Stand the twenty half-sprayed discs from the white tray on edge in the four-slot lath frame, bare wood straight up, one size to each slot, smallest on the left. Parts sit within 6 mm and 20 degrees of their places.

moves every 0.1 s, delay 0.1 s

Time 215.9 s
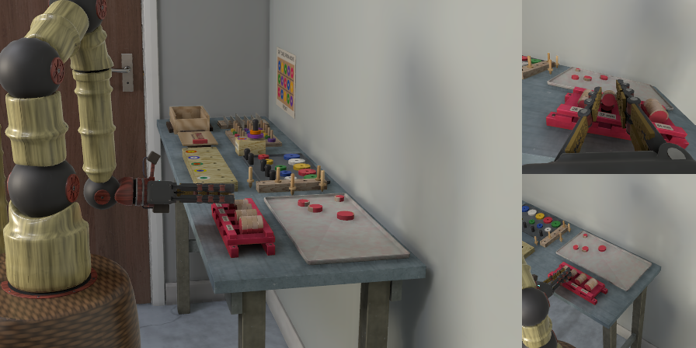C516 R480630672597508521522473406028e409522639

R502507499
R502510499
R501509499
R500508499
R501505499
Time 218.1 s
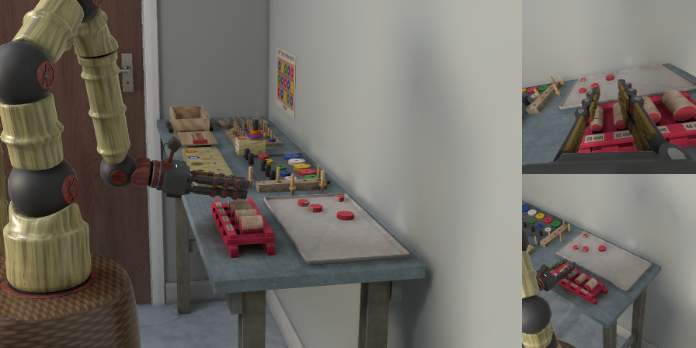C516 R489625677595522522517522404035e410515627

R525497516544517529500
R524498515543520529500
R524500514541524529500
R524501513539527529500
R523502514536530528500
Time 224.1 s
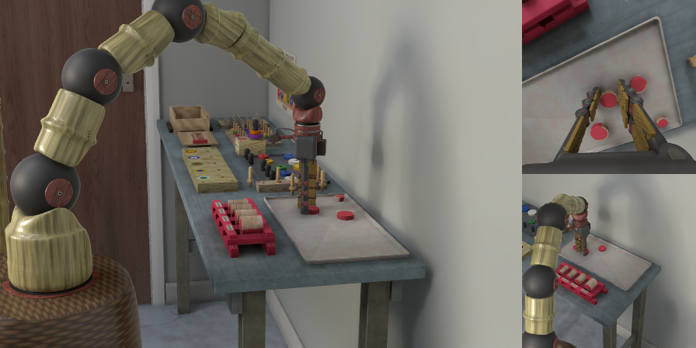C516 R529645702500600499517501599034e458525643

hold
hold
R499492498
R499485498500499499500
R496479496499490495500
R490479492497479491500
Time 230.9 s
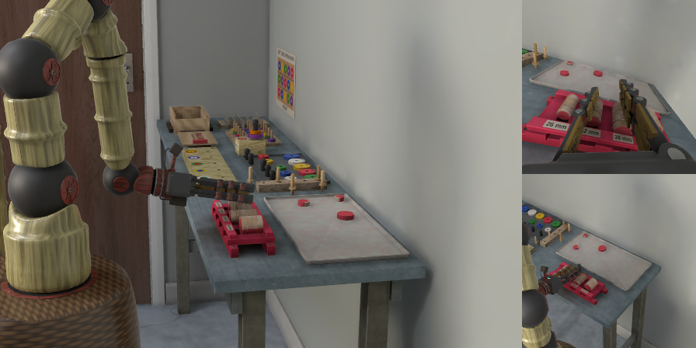C516 R493629671596522518525468408041e414515632

R535500541493501528500
R533501539495502529500
R529502535497503528500
R524502529498504525500
R520501524499504521500
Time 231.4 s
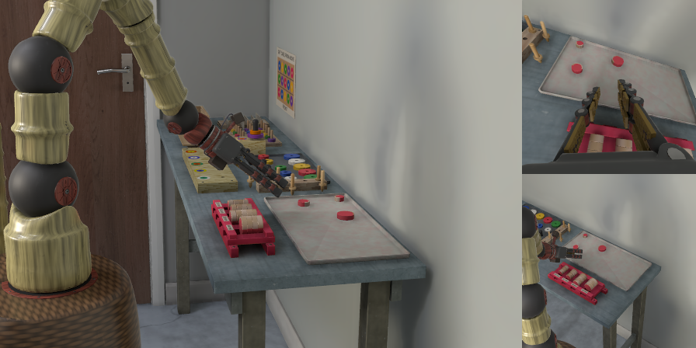C516 R510630691575566510535474410035e420504628

R517501520500505518500
R516502517500506517500
R516503517500506518500
R517504518501507519500
R519506520501509521500
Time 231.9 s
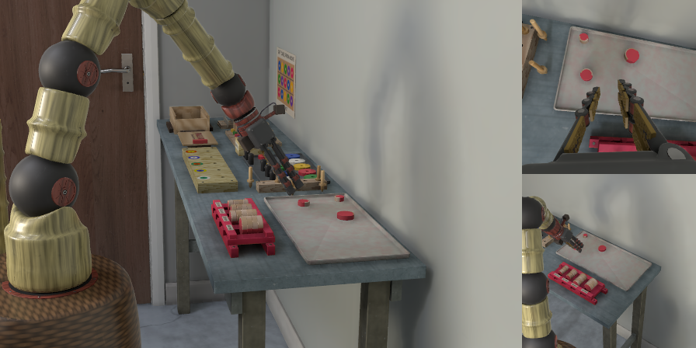C516 R519632702551586503532484407035e432505635

R520507522502511523500
R521508523502512525500
R519509521503512523500
R515509517503511520500
R511509512502508515500
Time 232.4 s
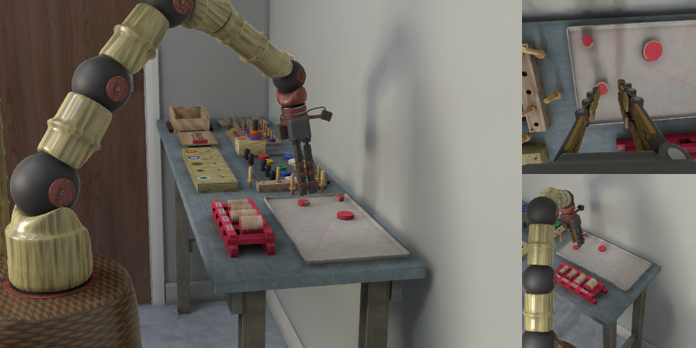C516 R530636714513599499516496401035e451519647

R508508507501506510500
R503506503501503505500
hold
hold
hold
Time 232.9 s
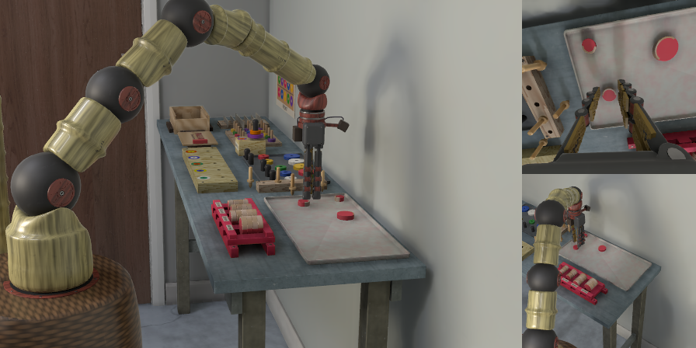C516 R533640717500600500510500400035e461528651

R500503499
R500508499
R500512499
R500511498500501500493
R500506498
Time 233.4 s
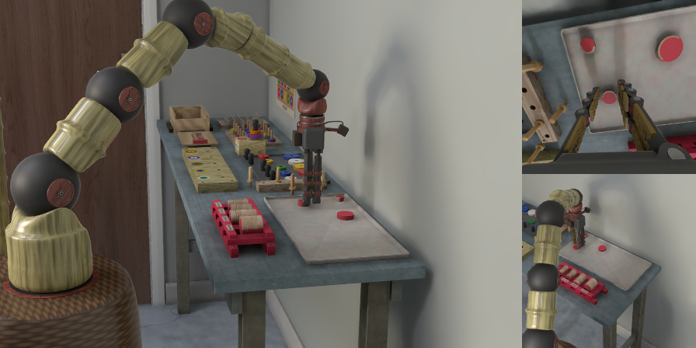C516 R533644717500600500510499400035e462529651

hold
R499498499
hold
hold
R500498499500500500490
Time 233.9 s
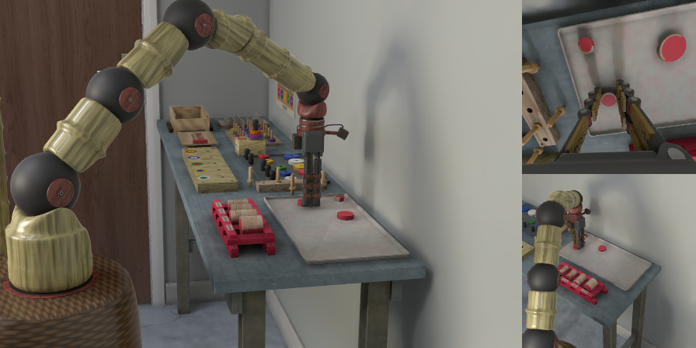C516 R533645717500600499509499400028e462530652

R500498499500500500490
hold
R499498498
hold
R499498498500500500504
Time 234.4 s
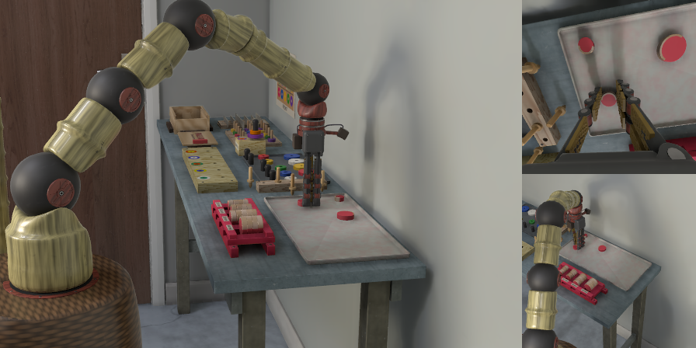C516 R533645717500600499509499400027e462530652

hold
hold
hold
R500498499
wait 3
R499492499
R499486498501499499500
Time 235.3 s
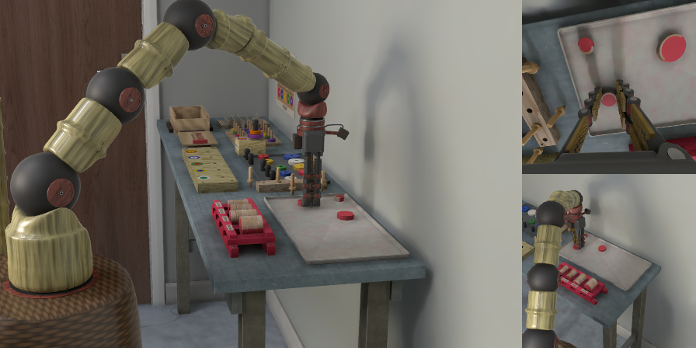C516 R533645717500600499509499400027e462530652

R495482496501497496500
R490482491501494492500
R483483486500490485500
R478483483500488480500
R474485480500487477500
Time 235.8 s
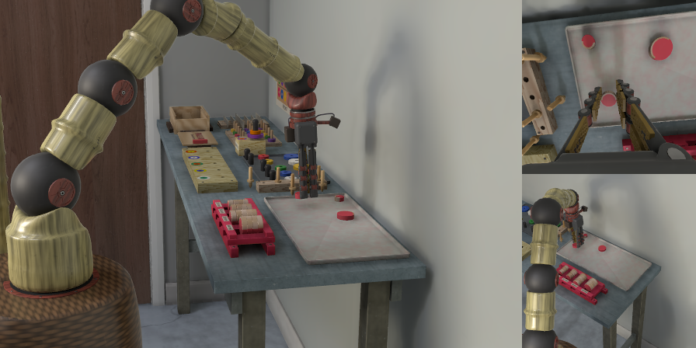C516 R530638714511599501517499401027e454520647

R474486479501487476500
R476489480501488478500
R478491482500490480500
R482493485500492483500
R483493486500493484500
